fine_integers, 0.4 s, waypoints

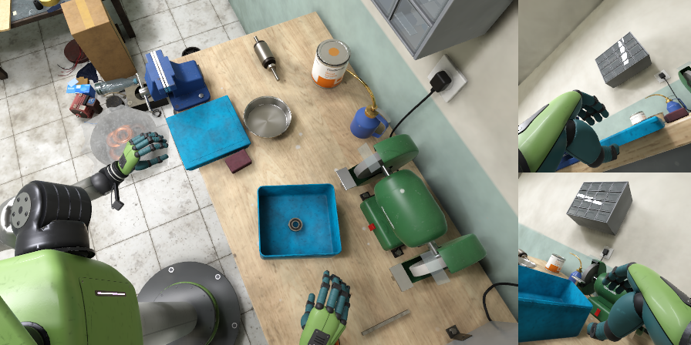R 518 -26 144, 40 66 -63, 50 42 76, 67, tips 15 7 125, 21 89 126, 4 88 125, -12 88 122, -28 93 108. L 202 469 31, 95 17 -26, -24 -16 -96, 47, tips 15 -16 124, 21 -78 126, 4 -78 125, -12 -78 121, -28 -80 109. Camera 380 -16 953, 9 35 -93, 97 -25 -1
51751,-2609,14368,10004,25307,12730,6696,1549,655,12475,2098,8941,12560,403,8763,12530,-1244,8766,12164,-2803,9326,10767,20179,46945,3135,-15865,11728,-10306,4710,1520,-1590,12429,2102,-7786,12551,420,-7813,12549,-1218,-7840,12124,-2797,-8022,10935

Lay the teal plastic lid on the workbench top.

52151,7,12772,7499,27793,10046,5759,1498,1380,12466,2096,8303,12561,403,8403,12531,-1244,8581,12166,-2791,8805,10944,22361,39412,5415,-16645,13997,-10160,5199,1527,-1298,12423,2100,-8053,12546,424,-8073,12541,-1215,-8106,12119,-2786,-8251,10921
